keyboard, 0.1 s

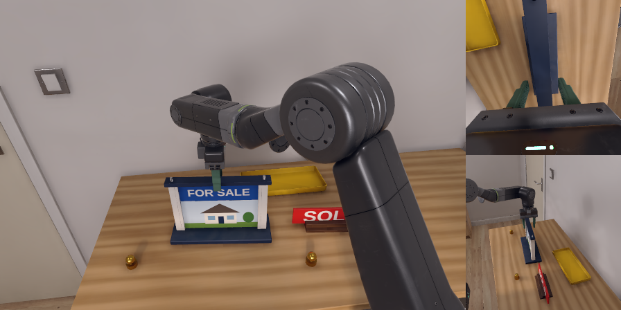R -56 479 622, 0 100 0, -1 0 -100, 55. Camera 682, -2 54 84, 100 3 0

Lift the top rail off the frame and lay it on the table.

> x36
